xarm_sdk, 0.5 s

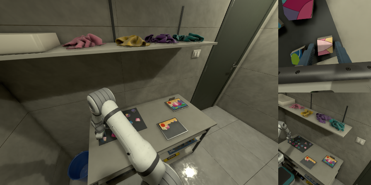R 547 228 27, 0 0 -100, -94 34 0, 46. Base. Camera 5 116 824, 76 -32 -56, -39 -92 0
arm.set_servo_cartesian([547.3, 228.1, 27.1, -179.8, 0.2, -110.1])
arm.set_gripper_position(358)
base.move(0.0, 0.0, 0.0)

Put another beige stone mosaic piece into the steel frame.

arm.set_servo_cartesian([547.3, 228.1, 27.3, -179.8, 0.2, -110.1])
arm.set_gripper_position(212)
base.move(0.1, 0.0, 0.0)
